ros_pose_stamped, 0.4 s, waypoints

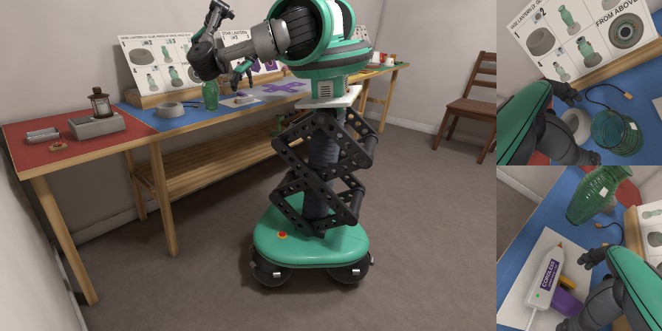R 485 -234 823, -1 -1 -100, 46 89 -2, 92, tips 15 -6 124, 24 101 125, 6 101 125, -10 40 66, -21 39 60. L 544 3 990, 0 0 -100, -100 9 0, 81, tips 15 0 125, 24 -95 126, 6 -97 125, -10 -40 65, -21 -39 59. Base. Camera -217 1035 1151, 41 -77 -49, -88 -47 0
right_pose: {position: {x: 0.4851, y: -0.2342, z: 0.8232}, orientation: {x: -0.238, y: -0.971, z: 0.008, w: 0.002}}
right_gripper: {position: 0.0920}
right_thumb: {thumb_x: 0.0152, thumb_y: -0.0063, thumb_z: 0.1241}
right_index: {index_x: 0.0237, index_y: 0.1006, index_z: 0.1254}
right_middle: {middle_x: 0.0060, middle_y: 0.1008, middle_z: 0.1253}
right_ring: {ring_x: -0.0100, ring_y: 0.0397, ring_z: 0.0660}
right_little: {little_x: -0.0214, little_y: 0.0389, little_z: 0.0597}
left_pose: {position: {x: 0.5442, y: 0.0028, z: 0.9902}, orientation: {x: -0.676, y: 0.737, z: 0.000, w: 0.002}}
left_gripper: {position: 0.0809}
left_thumb: {thumb_x: 0.0153, thumb_y: 0.0002, thumb_z: 0.1247}
left_index: {index_x: 0.0237, index_y: -0.0950, index_z: 0.1255}
left_middle: {middle_x: 0.0058, middle_y: -0.0966, middle_z: 0.1253}
left_ring: {ring_x: -0.0101, ring_y: -0.0401, ring_z: 0.0652}
left_little: {little_x: -0.0211, little_y: -0.0389, little_z: 0.0590}
base: {forward: 0.0000, left: 0.0000, turn_left: 0.000}

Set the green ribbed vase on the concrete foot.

right_pose: {position: {x: 0.4849, y: -0.2338, z: 0.8228}, orientation: {x: -0.238, y: -0.971, z: 0.008, w: 0.002}}
right_gripper: {position: 0.0918}
right_thumb: {thumb_x: 0.0151, thumb_y: -0.0065, thumb_z: 0.1241}
right_index: {index_x: 0.0236, index_y: 0.1008, index_z: 0.1254}
right_middle: {middle_x: 0.0061, middle_y: 0.1013, middle_z: 0.1253}
right_ring: {ring_x: -0.0100, ring_y: 0.0398, ring_z: 0.0659}
right_little: {little_x: -0.0206, little_y: 0.0390, little_z: 0.0595}
left_pose: {position: {x: 0.5380, y: -0.0127, z: 0.9859}, orientation: {x: -0.670, y: 0.742, z: 0.001, w: 0.002}}
left_gripper: {position: 0.0848}
left_thumb: {thumb_x: 0.0152, thumb_y: 0.0031, thumb_z: 0.1240}
left_index: {index_x: 0.0237, index_y: -0.0970, index_z: 0.1255}
left_middle: {middle_x: 0.0059, middle_y: -0.0968, middle_z: 0.1252}
left_ring: {ring_x: -0.0102, ring_y: -0.0404, ring_z: 0.0659}
left_little: {little_x: -0.0212, little_y: -0.0393, little_z: 0.0597}
